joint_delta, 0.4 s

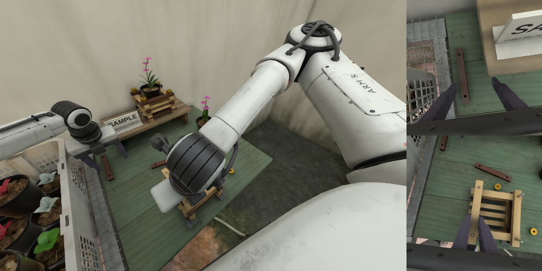R joints 108 25 -104 139 -104 77 103, 329 -60 913, 33 7 -94, 22 -98 0, 19. L joints 88 22 -96 70 80 -77 -118, 611 143 850, 20 5 -98, 22 -98 0, 89. Torso joints 329. Base. Camera 144 -38 1304, 65 -33 -68, -45 -89 0

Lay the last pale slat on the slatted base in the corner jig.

R472491472500451495517481 L480489473480493539501500 B500500500
